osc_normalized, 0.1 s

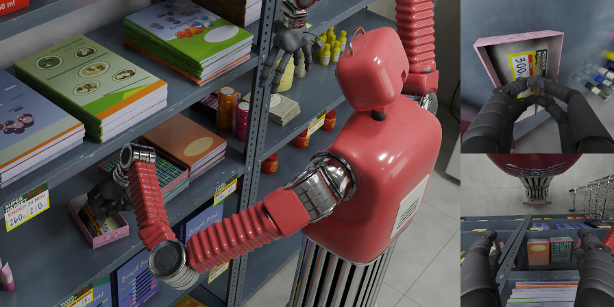R 291 1 1357, 0 0 -100, 0 100 0, 126, tips 18 -74 147, 18 74 147, -18 74 147, -18 -74 147. L 586 396 938, 38 29 -88, 32 85 43, 0, tips 18 4 145, 18 -6 146, -18 -7 146, -18 3 145. Camera -472 1240 2294, 45 -62 -64, -76 -64 8

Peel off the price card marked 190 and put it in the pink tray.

[0.000, 0.000, 0.000, 0.000, 0.000, 0.000, -1.00, 0.000, 0.000, 0.000, 0.000, 0.000, 0.000, 0.000, 0.000, 0.000, 0.000, 0.000, 0.000, 0.000, 0.000, 0.000, 0.000, 0.000, 0.000, 1.00, 0.000, 0.000, 0.000, 0.000, -0.007, -0.005, 0.000, -0.009, -0.005, 0.000, 0.008, -0.004]
